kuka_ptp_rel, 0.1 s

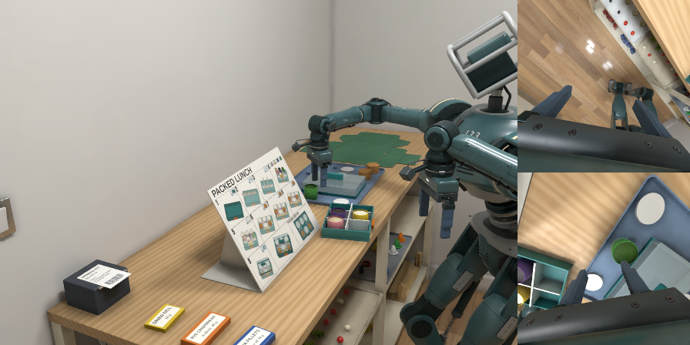R joints 88 62 -87 98 -91 91 23, 468 -334 89, 0 -1 -100, 23 -97 1, 60. L joints 112 77 -87 122 -72 107 -132, 336 327 220, 0 0 -100, 0 -100 0, 110. Torso joints 383. Base. Camera 841 1389 751, -8 -94 -34, -99 10 -3

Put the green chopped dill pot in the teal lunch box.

R: PTP_REL {A1 -0.07, A2 -0.02, A3 0.17, A4 -2.68, A5 -0.11, A6 0.02, A7 -2.67}
